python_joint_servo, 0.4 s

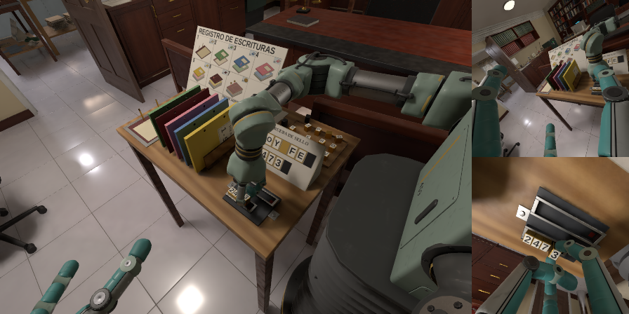R joints 87 6 -83 101 -130 108 68, 431 86 896, 5 14 -99, -99 16 -3, 27, tips 0 28 102, 16 9 148, -16 10 148. L joints 28 58 30 102 -89 99 -151, 434 389 1175, 54 -84 -7, -84 -54 -3, 142, tips 0 82 147, 71 -41 147, -71 -41 147. Torso joints 290. Camera 211 345 1411, 46 -51 -73, -80 -60 -8
right.servo_j([1.515, 0.110, -1.448, 1.764, -2.276, 1.892, 1.194])
right.gripper.move(0.027)
right.move_thumb(0.000, 0.028, 0.102)
right.move_index(0.016, 0.009, 0.148)
right.move_middle(-0.016, 0.010, 0.148)
left.servo_j([0.493, 1.005, 0.519, 1.775, -1.548, 1.720, -2.630])
left.gripper.move(0.142)
left.move_thumb(0.000, 0.082, 0.147)
left.move_index(0.071, -0.041, 0.147)
left.move_middle(-0.071, -0.041, 0.147)
torso.move(0.290)

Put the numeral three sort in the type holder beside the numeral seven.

right.servo_j([1.553, 0.043, -1.512, 1.676, -2.261, 1.941, 1.154])
right.gripper.move(0.012)
right.move_thumb(0.000, 0.028, 0.103)
right.move_index(0.007, 0.007, 0.145)
right.move_middle(-0.007, 0.009, 0.144)
left.servo_j([0.492, 1.005, 0.520, 1.774, -1.548, 1.721, -2.631])
